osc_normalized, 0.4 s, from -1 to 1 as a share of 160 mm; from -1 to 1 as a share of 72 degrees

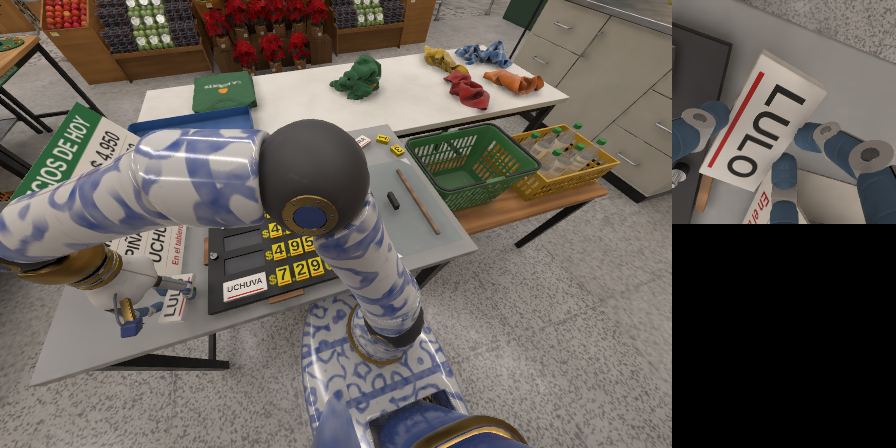R 229 422 75, 2 3 -100, 18 98 3, 37, tips 0 -47 147, 13 9 149, -14 8 150. Base. Camera 7 130 533, 52 -17 -84, -30 -95 0

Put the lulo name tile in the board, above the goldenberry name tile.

[0.146, -0.253, 0.000, 0.005, -0.001, -0.507, 0.70, 0.000, 0.000, 0.000, 0.000, 0.000, 0.000, 0.000, 0.000, 0.000, 0.000, 0.000, 0.000]
